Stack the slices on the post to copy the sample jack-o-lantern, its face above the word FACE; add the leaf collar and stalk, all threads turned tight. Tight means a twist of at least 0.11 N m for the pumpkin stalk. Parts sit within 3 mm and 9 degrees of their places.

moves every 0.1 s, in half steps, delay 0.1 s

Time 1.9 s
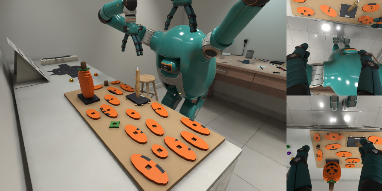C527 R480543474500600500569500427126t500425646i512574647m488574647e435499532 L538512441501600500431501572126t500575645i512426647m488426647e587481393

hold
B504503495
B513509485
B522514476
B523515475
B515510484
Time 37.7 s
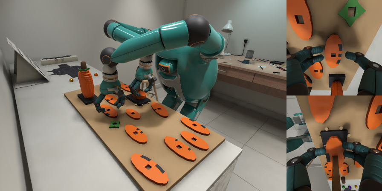C527 R496587426489598514422500438038t500472630i512525631m488529631e455516475 L462594397492599511423500436051t500535632i512467632m488467633e537511380

hold
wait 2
R502502501t500510495i500492497m500490497
Rt500505498i500496499m500495499
Rt500499500i500501500m500501500
R502498501t500498500i500502500m500502500
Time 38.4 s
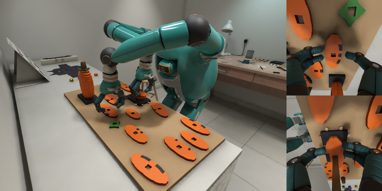C527 R496587426489598514422500438038t500472630i512525631m488529631e455516475 L462594397492599511423500436051t500535632i512467632m488467633e537511380

R503488499t500496500i500503500m500503500
R502476496t500495500i500504500m500504502
R494456499t500495502i500507502m500504503
R481440509m500502501
R458434529i500504501e472460542
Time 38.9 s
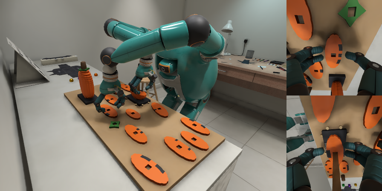C527 R496582425489598514421500438047t500467630i512530632m488533633e455514475 L462594397492599511423500436051t500535632i512467632m488467633e537511380

R436438548500498500500e455460565
R419460561500494500500e441478581
R413488568500490500500e436494590
R420520564499488497500e443508584
R430544556501488498500e453526569
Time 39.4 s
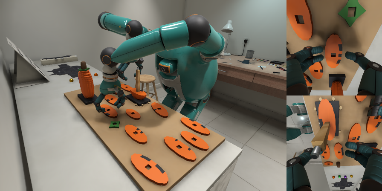C527 R476570440489599512425499434051t500465631i512534633m488533633e440507498 L462594397492599511423500436051t500535632i512467632m488467633e537511380

R444554545500488500500e464530554
R457558535500490500500
R469554525500494500500
R476548518500494500500
R486542511
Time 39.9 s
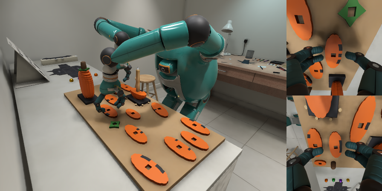C527 R463584450489599511431500428051t500465631i512534633m488533633e433515509 L462594397492599511423500436051t500535632i512467632m488467633e537511380

R492536507498498499500
R496526505498498499500
R497516501
R500508500
hold
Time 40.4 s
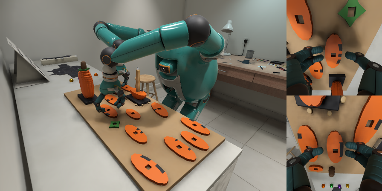C527 R461592452489599510433500426051t500465631i512534633m488533633e432519510 L462594397492599511423500436051t500535632i512467632m488467633e537511380

hold
hold
hold
R499512497
R500524496
R499528497
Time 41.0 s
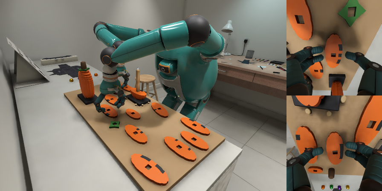C527 R462595451489599510433500426051t500465631i512534633m488533633e432520509 L462594397492599511423500436051t500535632i512467632m488467633e537511380

R500520500
hold
R500504500
hold
hold
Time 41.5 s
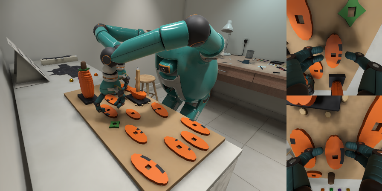C527 R461597451489599510433500426051t500465631i512534633m488533633e431522509 L462594397492599511423500436051t500535632i512467632m488467633e537511380

Rt500505498i500496498m500496498
Rt500506498i500495498m500495498
hold
Rt500502499i500497499m500496499
Rt500507500i500495500m500499500
Rt500502500i500495500
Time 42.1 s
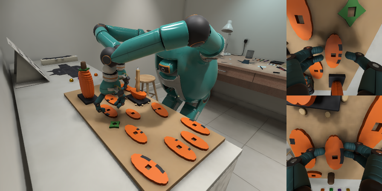C527 R461597451489599510433500426041t500470630i512528631m488529631e431522509 L462594397492599511423500436051t500535632i512467632m488467633e537511380

Rt500501500i500495500
Rt500502498i500498499m500497499
Rt500507497i500496498m500494498
Rt500511495i500493497m500491497
Rt500512495i500492497
Rm500490497
R500500500t500512495
R500498500
R500496500
R500494500
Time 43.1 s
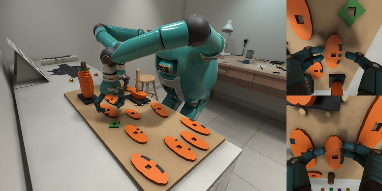C527 R461597451489599510433500426040t500471630i512527631m488529631e431522509 L462594397492599511423500436051t500535632i512467632m488467633e537511380

R500490500
R500486500
R500482500
R500474500500492500500
R503466499500482500500
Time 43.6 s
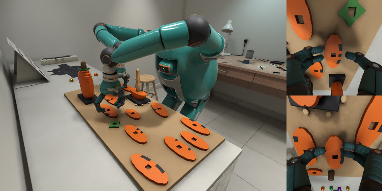C527 R461593451489599509433500426040t500471630i512527631m488529631e432520510 L462594397492599511423500436051t500535632i512467632m488467633e537511380

R503460497502466501500e504474502
R506456496502450501500e504472506
R509452495500438500500e506472507
R511452496500428500500
R509452495500424500500
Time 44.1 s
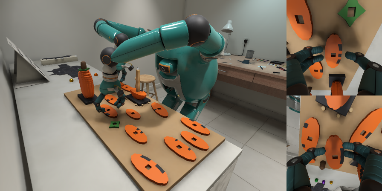C527 R463582450486599504471500404040t500471630i512527631m488529631e433513511 L462594397492599511423500436051t500535632i512467632m488467633e537512380

R509450495500424500500
R511456496502424501500
R510458493500422500500e500486513
R510460492500422500500e500486513
R512462492500424500500e499492511
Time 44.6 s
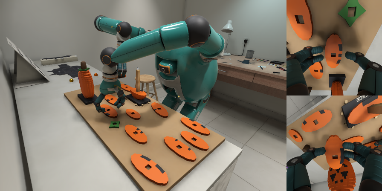C527 R466569449486599493542500409040t500471630i512527631m488529631e433509515 L462594397492599511423500436051t500535632i512467632m488467633e537511380

R514464493502424501500e498496510
R515462491500422500500e500492509
R518466489500422500500
R521466488500424500500
R525468485500424500500
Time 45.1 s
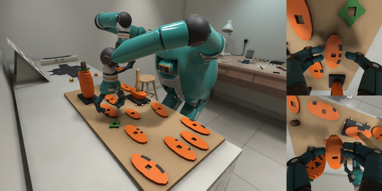C527 R470559446494599486591500459040t500471630i512527631m488529631e433508516 L462594397492599511423500436051t500535632i512467632m488467633e537511380

R526470481500422500500
R531470481500422500500
R531470481500424500500e509500471
R531472481500430500500e511494472
R531476481500438500500
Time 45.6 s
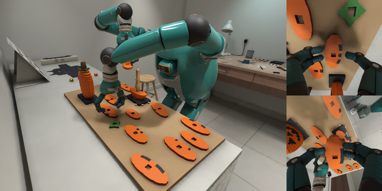C527 R477552442504599486597500523040t500471630i512527631m488529631e434509511 L462594397492599511423500436051t500535632i512467632m488467633e537511380

R530492483499450502500
R527506484500460500500
R522510486500474500500
R518510489500488500500
R511508494
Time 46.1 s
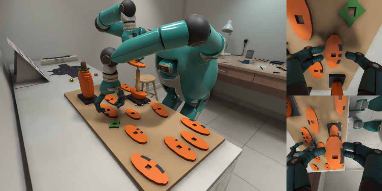C527 R486550437509599489578500562040t500471630i512527631m488529631e437511502 L462594397492599511423500436051t500535632i512467632m488467633e537511380

hold
hold
hold
R500506500 L501510498
R500514500 L503520499
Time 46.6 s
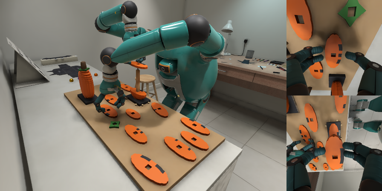C527 R487551437509599489578500563040t500471630i512527631m488529631e437511501 L462594397492599511423500436051t500535632i512467632m488467633e537511380

R498520499 L503522499
R498522499 L503520499
R499520502 L503516499498498499500
R501518503 L500512500
R500522500
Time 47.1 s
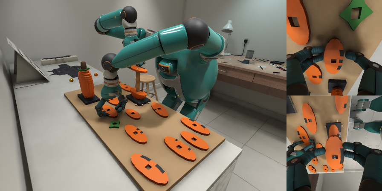C527 R486557437509599489578500563040t500471630i512527631m488529631e436514502 L463599396492599510423500436051t500535632i512467632m488467633e536513380

R500530500 L500502500
R502540501
R502548501e495518502
R502558501
R500562500
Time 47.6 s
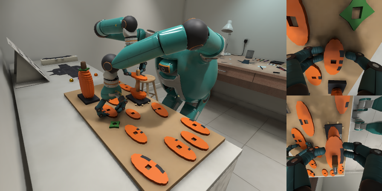C527 R486569437509599489578500562040t500471630i512527631m488529631e435519502 L463600396492599510423500436051t500535632i512467632m488467633e536513380

R502562501498500499500
R499556502496500498500
R501546503497498497500
R501536503
R502526501498500499500
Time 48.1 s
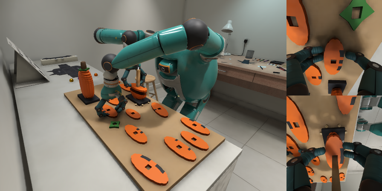C527 R486583437511599487578500563040t500471630i512526631m488529631e433528503 L463600396492599510423500436051t500535632i512467632m488467633e536513380

R500518500
hold
hold
hold
R502502501t500507498i500496499m500495499 Lt500494498i500505498m500505498
Rt500500499i500499500m500499500
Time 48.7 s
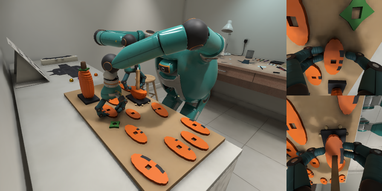C527 R486585437511598486578500562040t500471630i512526631m488529631e433530503 L463600396492599510423500436049t500534631i512467632m488467632e536513380

Rt500498500i500502500m500502500
R501498503t500497500i500503500m500503500 Lt500503500i500505500m500498500
R497490507t500496500i500505500m500505502 Li500505500
R490480513t500496502i500506502 Li500505500
R477474527502500501500 Lt500493498i500501499m500503499
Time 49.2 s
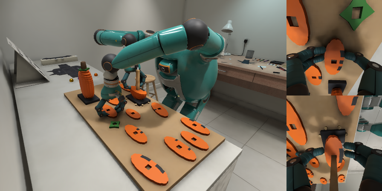C527 R485583438511598486578500563048t500467630i512531631m488533633e432529505 L463600396492599510423500436045t500533630i512475631m488468631e536513380

R465472541505500503500t500499501m500501500e485474546 Lt500491498i500500499m500505498
R451478563508500506500e485470561 L500498500
R440486578509500509500 L500496500i500503499
R435492587509500509500 L500494500i500504498m500505499
R435492589512500508500 L500492500t500494498i500505498
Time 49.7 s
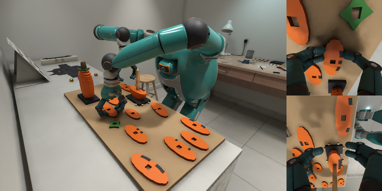C527 R474578454506599492578500563051t500466631i512533632m488534633e429524518 L463599396492599510423500436041t500529630i512473630m488469631e536513380

R438492581510500507500 L500486500m500506499
R445492571508500506500 L500480500500502500500
R457494559506500505500 L502470501500510500500t500492497i500506498m500507498
R466496546505500504500 L503462503500518500500
R477498531 L507456510500536500500
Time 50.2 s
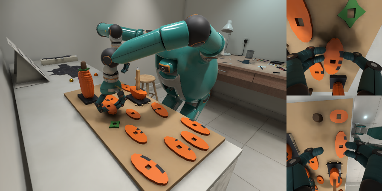C527 R458576475500600499578501563051t500466631i512533632m488534633e428521544 L463592396492599510419500441041t500529630i512473630m488469631e538510380

R484500519 L509452518500552500500t500491496i500507497m500508497
L512448521500566500500
L513446524501576498500t500490496i500508497m500509497
L511446523501580498500e496486509
R500500500e501492498 L510450522500582500500t500489495i500509497m500510496e495484511
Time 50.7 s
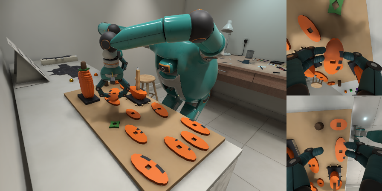C527 R456576477500600499578500563051t500466631i512533632m488534633e428521547 L467578402500599513400500500041t500529630i512473630m488469631e539507380

L512452521500582500500
L512454521498580499500
L513458524498580499500
L514460526500580500500
L515462529501582498500
